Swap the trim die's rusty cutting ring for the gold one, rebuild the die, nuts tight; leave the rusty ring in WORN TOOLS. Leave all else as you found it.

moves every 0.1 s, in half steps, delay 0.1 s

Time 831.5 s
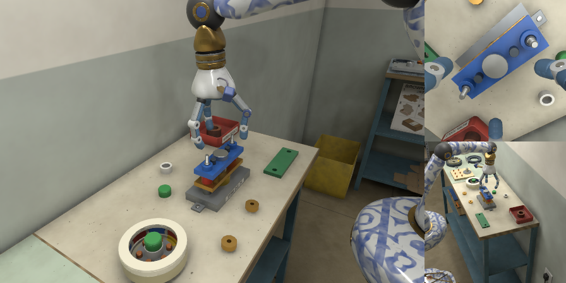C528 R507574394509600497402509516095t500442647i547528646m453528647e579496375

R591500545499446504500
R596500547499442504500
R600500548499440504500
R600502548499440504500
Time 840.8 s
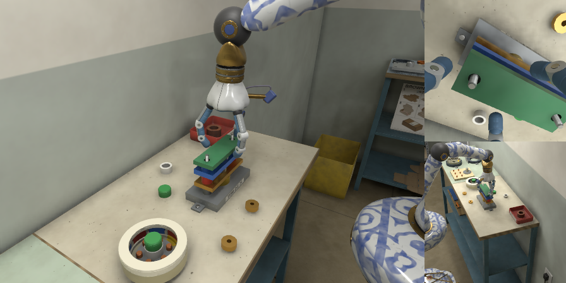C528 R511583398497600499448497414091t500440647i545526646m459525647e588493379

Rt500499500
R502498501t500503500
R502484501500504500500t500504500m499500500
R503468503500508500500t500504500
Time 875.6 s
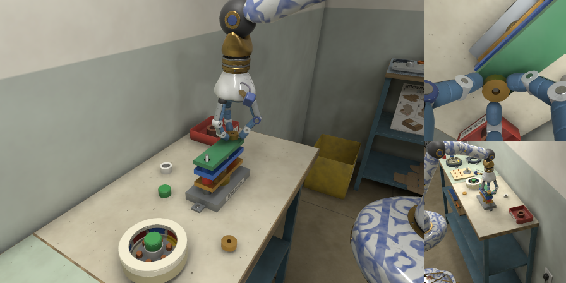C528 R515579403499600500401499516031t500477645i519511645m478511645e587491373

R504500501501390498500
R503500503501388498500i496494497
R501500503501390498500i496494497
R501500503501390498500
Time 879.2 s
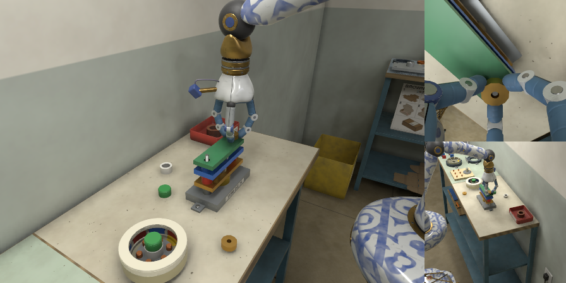C528 R515580403500600500526500597022t500481644i517508644m483509644e584491367

hold
R506496502502520501500
R506496502500536500500
R506496502501528498500
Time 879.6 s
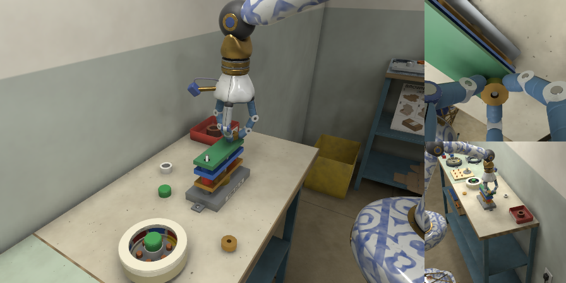C528 R515580403499600500537500593022t500481644i516508644m483509644e584491367

hold
hold
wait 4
R506494502t500515493i477490486m520488488
Rt500499500i499500500m501500500
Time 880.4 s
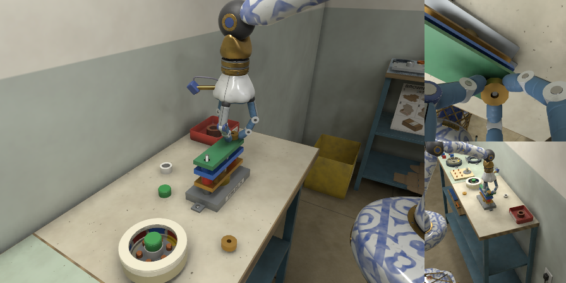C528 R515580403500600500548500587022t500481644i516508644m483509644e584492366

R506494502i500501500m499500500
Rt500500499i500501500m499501500
Rt500500499i500501499m499501499
Rt500500499i501501499m498502500
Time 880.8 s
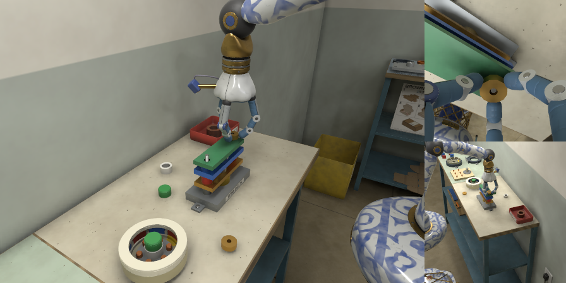C528 R515579403500600501549500587028t500477645i519509645m481510645e584491366

Rt500493500i508506500m493505501
Rt500491501i510508501m493505501
Rt500491502i507506502m494504502
Rt500497501m496503501
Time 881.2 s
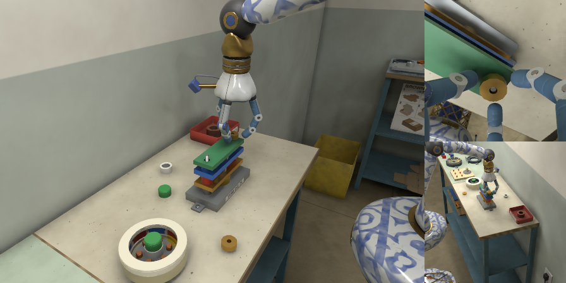C528 R516579403500600501548499588044t500469645i526514645m475514645e584491366

R497498497t500500501
R494498494497500501500i498499500m502499500
Rt500506500i493496500m507496500
Rt500511500i490494500m510494500
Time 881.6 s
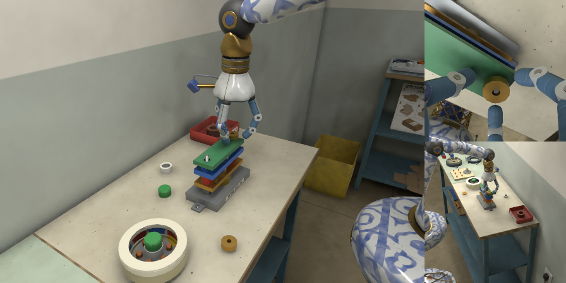C528 R515579402500600500548501588046t500468646i527516646m474515646e584491366

Rt500511500i490494500m510494500
Rt500510500i495498500m504498500
Rt500504500i499500500m499500500
Rt500500499i497499499m503499499
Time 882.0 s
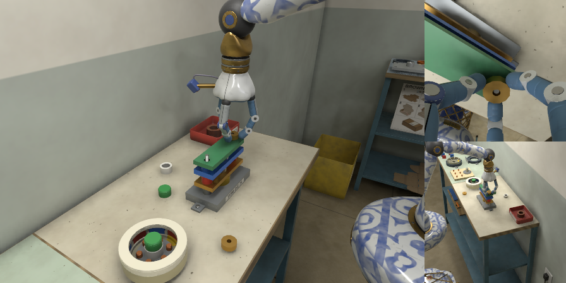C528 R515579403500600499548501588027t500480647i519511647m481511647e584491366

Rt500512493i480489489m520488489
Rt500525485i466480475m534480475
Rt500529482i463478469m538478469
Rt500528483m537479470
Ri464480470
Rm537480470
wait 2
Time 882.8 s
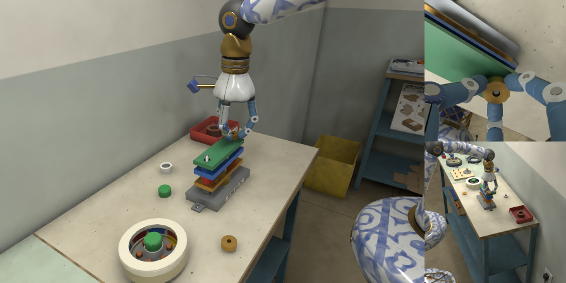C528 R515579403500600499548501588022t500482645i517510646m483510646e584492366

R500498500500518500500
R500498500500538500500
R498498499500546500500
R500498500500542500500
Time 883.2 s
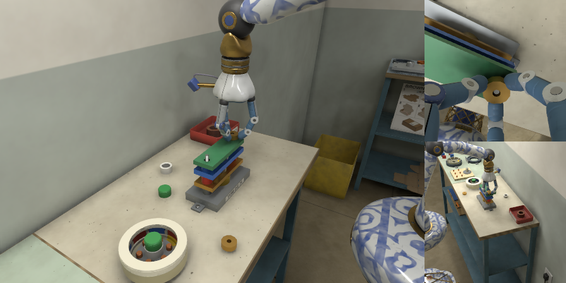C528 R515579403500600500563500578022t500483645i517509646m483510646e584492366

R500498500500526500500t500528482i462479468m538477468
Rt500530480i460478465m539477465
hold
hold
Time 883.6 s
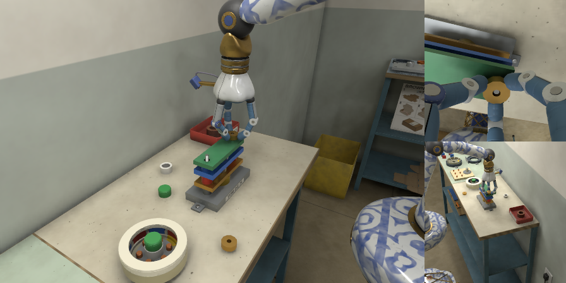C528 R515579403500600500575500567022t500483645i517509646m483510646e583492365

R500498500500518500500
R500498500499538502500
R501498498499544502500
R501498498500542500500
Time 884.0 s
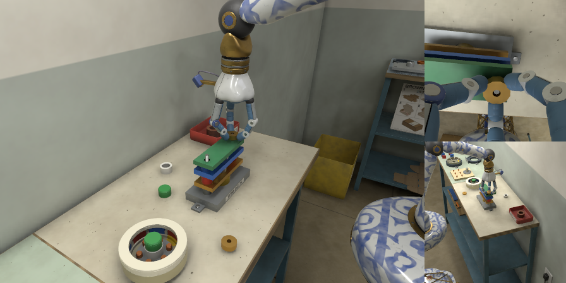C528 R515579403499600499585501552022t500483645i517509646m483510646e583492365

R500498500500526500500
R500498500500510500500t500531479i458479462m539475463
Rt500529481i460480466m538476466
Rt500524486i465483474m533479474
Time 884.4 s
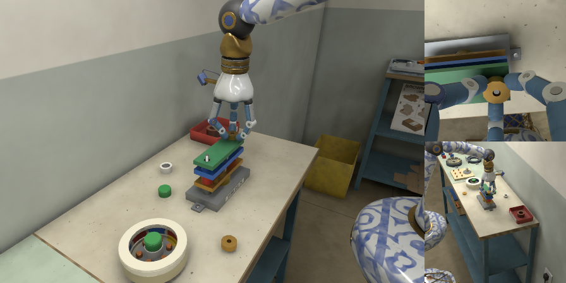C528 R515579403500600500592500538022t500483645i517509646m483510646e582492364

R501498498500502500500t500522488i468483477m531481477
R501498498500518500500
R501498498500536500500
R501498498500544500500t500526485i464482472m535480473
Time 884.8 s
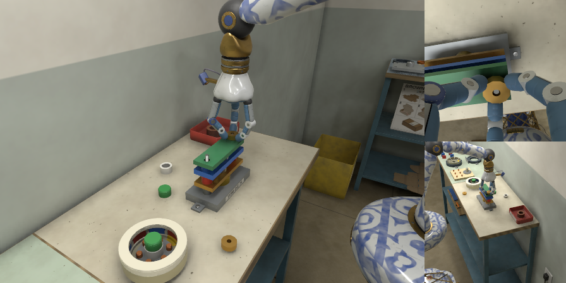C528 R515579403500600500596500530022t500482645i518509646m483510646e582492363

R501498498500544500500t500529482i461480467m537478468
R501498498500528500500t500532479i458478462m540476463
hold
hold
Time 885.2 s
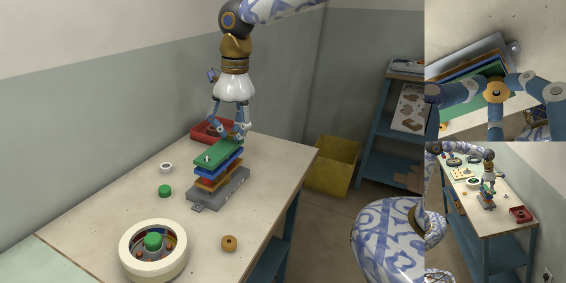C528 R515579403500600500600500505022t500482645i517509646m483510646e582492362

R501498498500518500500i458479462
R501498498500538500500
R501498498500546500500
R501498498500542500500
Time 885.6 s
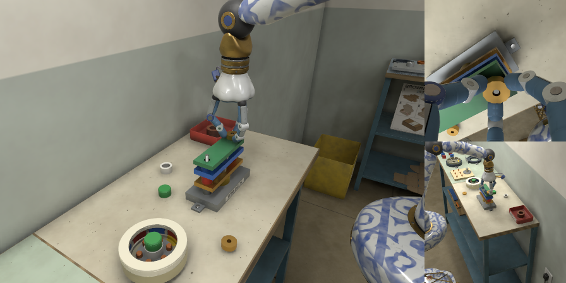C528 R515579403500600500599500487022t500482645i517509646m483510646e581492362

R501498498500526500500
hold
hold
Rt500525485i466483474m533481475
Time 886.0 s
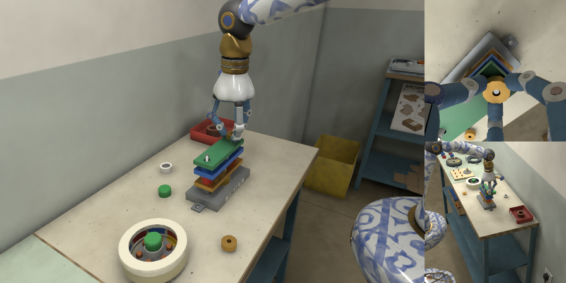C528 R515579403500600500596500472022t500482645i518509646m483510646e581492361

Rt500509496i487493494m513492494
Rt500499500i500500501m500500501
Rt500499500i501501500m499500500
Rt500499499m499501499
Rt500499499i500501499m498501499
Rt500495500i503503499m495503499
Rt500493501i504504499m495503500
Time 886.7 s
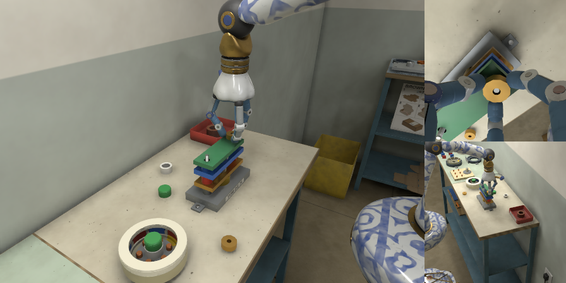C528 R515579403500600500596500472028t500479645i521511647m481511646e581492361

Rt500495501i503503500
Rm498501501
hold
hold
R500498500500470500500
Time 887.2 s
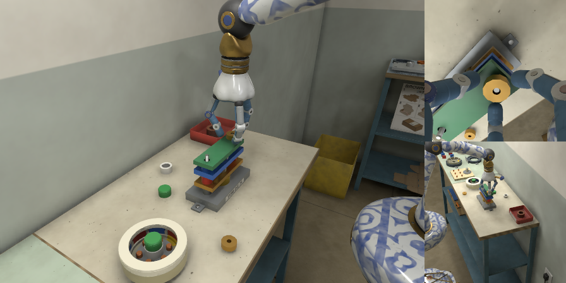C528 R515579403500600500596500472039t500473646i524514646m476514647e581492361

R500496500500438500500
R500496500500416500500
R500500500500404500500
R500500500500400500500
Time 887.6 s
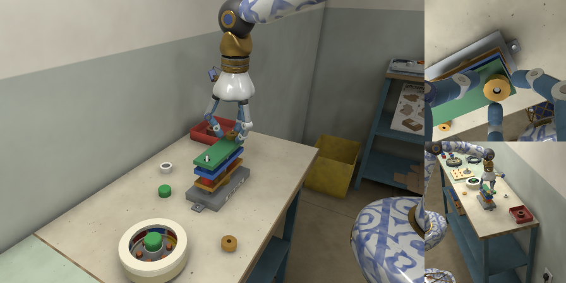C528 R515579402500600500599500511039t500473646i524514646m476514647e582492362

R500500500500400500500
R500498500500398500500
R500500500500396500500
R500500500501396498500
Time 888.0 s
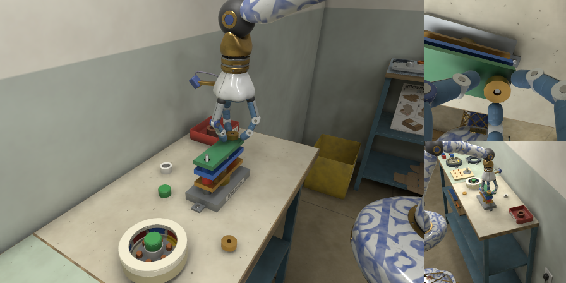C528 R515579402499600500565500576039t500473646i524514646m476514647e584492365

R502500501501398498500
R500500500500398500500
R499500502498396499500
R499500502501396498500
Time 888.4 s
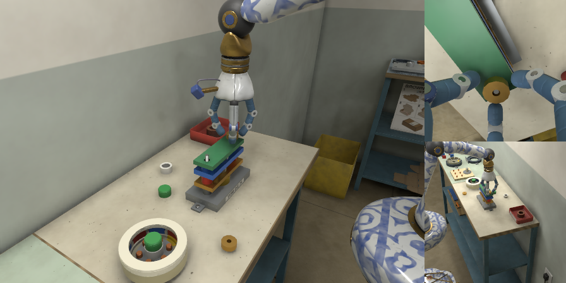C528 R515579402500600500493500600039t500473646i524514646m476514647e585491368

R500500500501398498500
R501500498500398500500
R500502500500404500500
R500502500500428500500
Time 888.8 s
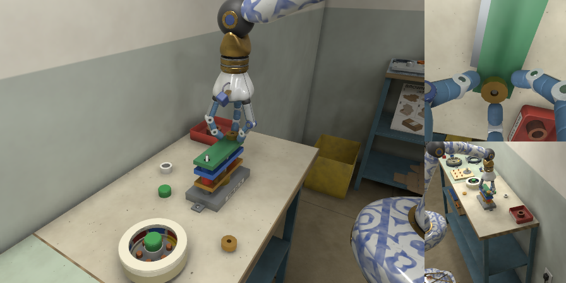C528 R515579402500600500426500567039t500473646i524514646m476514647e586491371

R500502500501460498500t500501501i498499500m503498500
R500500500501482498500t500507501i493496500m507496500
Rt500504500i497498500m502499499
Rt500510496i487492495m513492494
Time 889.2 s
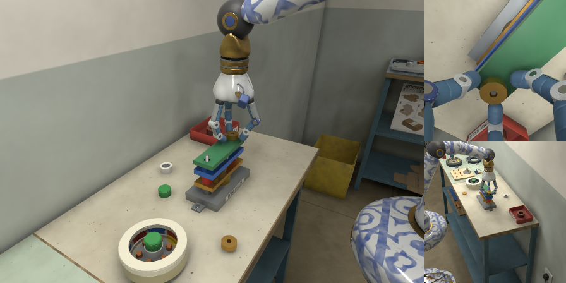C528 R515579402501600500406500535034t500475647i522513646m479512647e586492372

Rt500521489i474485484m527484483
Rt500523488i473484482m529483481
R500498500499504502500t500523488
R500498500499520502500t500524486i473485481m529482479
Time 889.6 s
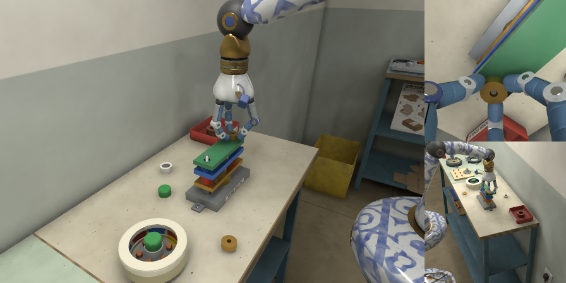C528 R515580403501600500406501535023t500479645i516508644m483510645e586492372

R501498498500536500500
R501498498500544500500t500524487
R501498498500544500500
R500498500500546500500t500527485i470483477m532480475
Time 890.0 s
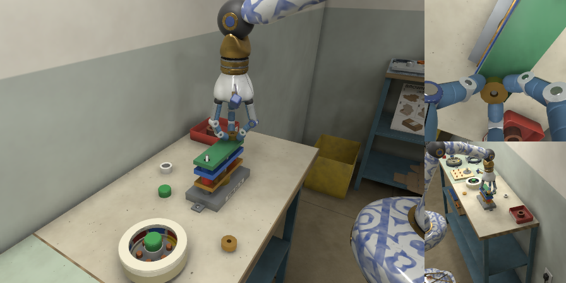C528 R515580403500600500417500555023t500480645i516509644m483510645e586491372

R501498498499546502500t500529482i466481472m535478470
R501496498499546502500t500532479i463480468m538476466
R501496498500542500500t500529482i466481472m535477470
R501498498500526500500t500532479i463480467m538476465
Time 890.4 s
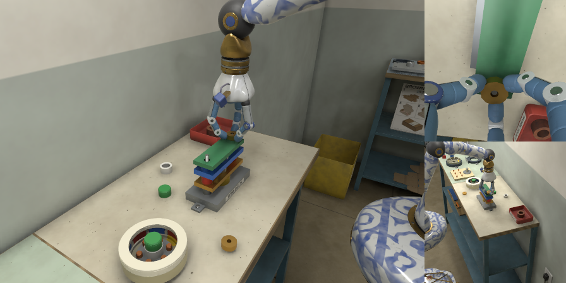C528 R515580403500600500440500580022t500481645i516509644m483511645e586491370

hold
hold
R501496498500518500500m538475465
R501496498500538500500
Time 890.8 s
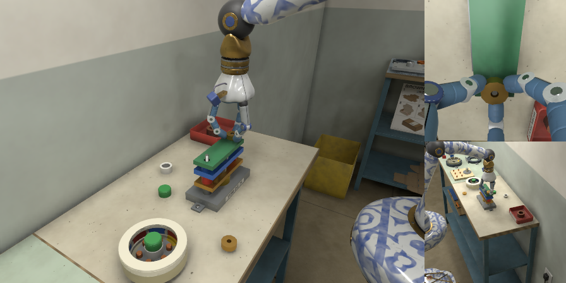C528 R515580403500600500450500587022t500481645i515509644m483511645e585491370

R501496498500544500500
R501496498499542502500
R501496498499526502500
R499496497500510500500
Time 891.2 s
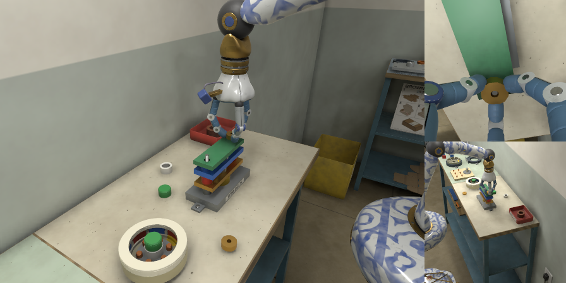C528 R515580403500600500477500597022t500481645i515509644m483511645e585491369

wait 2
Rt500524486i470483477m531479476
Rt500509496i489494494m512492494
Rt500499500i500500501m500500501
R501498498t500499500i501500500m499500500
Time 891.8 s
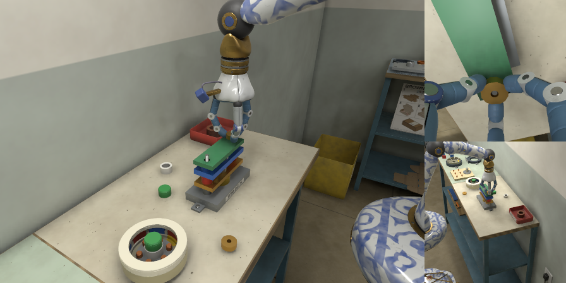C528 R515580403500600500482500598023t500480645i516509645m483511645e585492369

Rt500498500i501500500m499500500
Rt500498500i501500499m499500499
Rt500498500i502501499m499500499
Rm499500499
Rm499500499
hold
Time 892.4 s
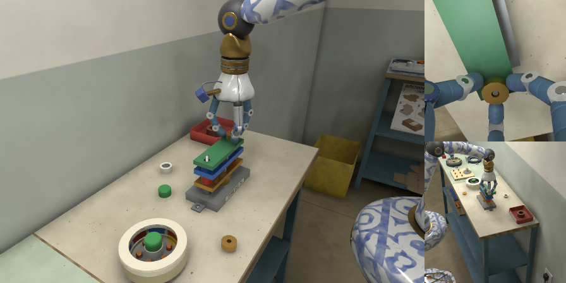C528 R515579403500600500481500598031t500477645i519512645m480513645e585491369

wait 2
R500482500500488500500t500498500i502501501m498501501
R499468496500476500500t500497501i503502502
R501468477500466500500t500497501i504502502m498501502
R499478456500458500500t500497501i504502501m497501501
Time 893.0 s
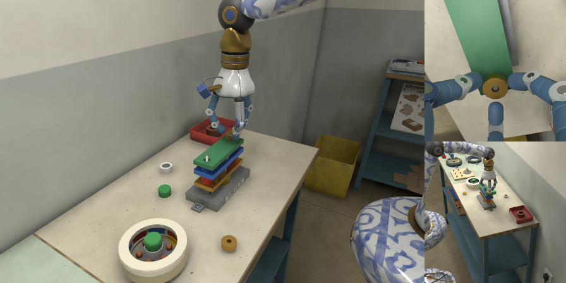C528 R515576402500600500473500596034t500475646i521512645m478514645e586491369

R497490430500448500500
R494496408501438498500t500498500
R493498395499432497500
R495500389498428499500
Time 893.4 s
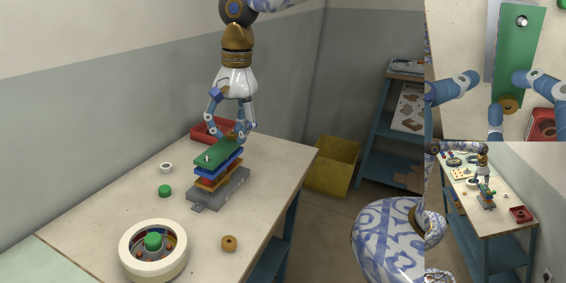C528 R514573388500600500439500579041t500472646i524514646m475515647e590488365

R495500389500428500500
R495500389500430500500
R495500391498430499500
R495502396498430499500
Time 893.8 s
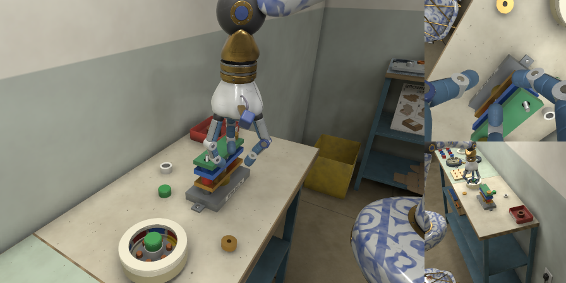C528 R514573364500600501407500536041t500471646i525515646m475515647e592487359

R494518412499430497500
R495538436501434498500
R497558463500438500500
R500570485498444499500
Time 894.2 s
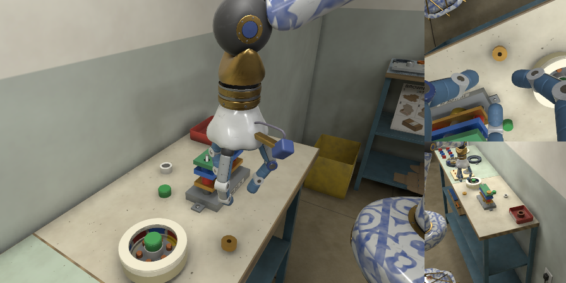C528 R513577345501600501401501484041t500471646i525515646m475515647e589488356

R501562498498458499500
R500542500499472502500
R502520501499486502500
R500506500
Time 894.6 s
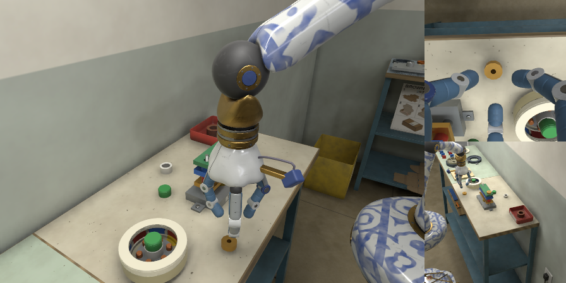C528 R513590343501600500412501453042t500471646i525515646m475515647e584490357

R500500500
R500498500500500500500
R499502502
R496518505
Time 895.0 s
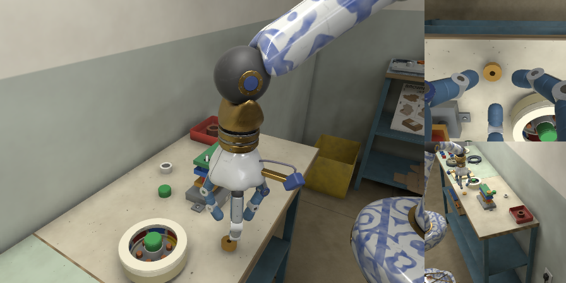C528 R513591343500600500412500452042t500471646i525515646m475515647e584491357

R495536509
R495552509
R496556507
R497548503
